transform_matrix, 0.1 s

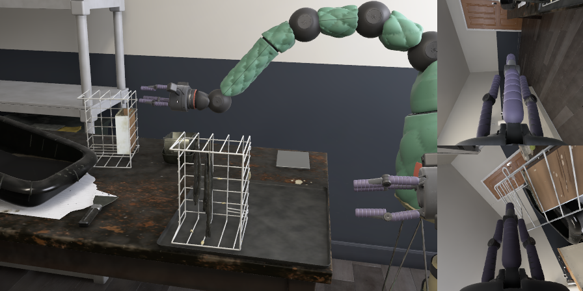R 661 -753 225, 74 -68 2, 1 -1 -100, 34. L 685 149 237, 67 -73 -16, -47 -24 -85, 45. Camera 1267 597 555, -52 -79 -32, -84 55 2
right matrix: -0.677 0.014 0.736 0.661 -0.736 -0.010 -0.677 -0.753 -0.002 -1.000 0.017 0.225; gripper: 0.034
left matrix: -0.583 -0.467 0.665 0.685 -0.640 -0.240 -0.729 0.149 0.500 -0.851 -0.159 0.237; gripper: 0.045

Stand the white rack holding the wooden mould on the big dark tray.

right matrix: -0.677 0.020 0.736 0.685 -0.736 -0.011 -0.677 -0.774 -0.006 -1.000 0.022 0.225
left matrix: -0.583 -0.467 0.665 0.685 -0.640 -0.241 -0.730 0.149 0.500 -0.851 -0.158 0.237
